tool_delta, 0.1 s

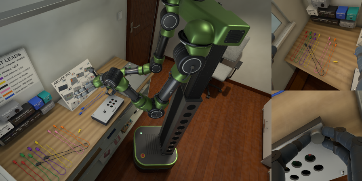R -159 1122 1028, 0 100 0, 79 0 61, 17, tips 0 -18 145, 12 17 146, -12 16 146. L -254 662 635, -85 53 -9, 12 34 93, 126, tips 0 75 145, 12 -75 147, -12 -74 146. Base. Camera 1184, 5 72 70, 100 -7 0

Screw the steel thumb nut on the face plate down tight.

R500500499500500448504t500497500i500503500m500503500 L500500500t500499500i500500500m500500500 B500500500
